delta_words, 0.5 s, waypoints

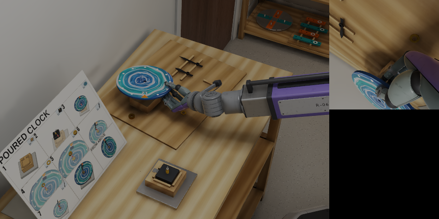R 17 1263 1392, -72 -18 67, -9 98 17, 1, tips 16 41 122, 20 58 121, 4 55 123, -12 53 119, -27 59 108. Base. Camera 1369, 0 70 71, 100 -1 0

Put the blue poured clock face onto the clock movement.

R up 7 near 1 tipaway 2 tipleft 2 close 1t501521489i500493498m501490496r500499500l500498500 B500500500
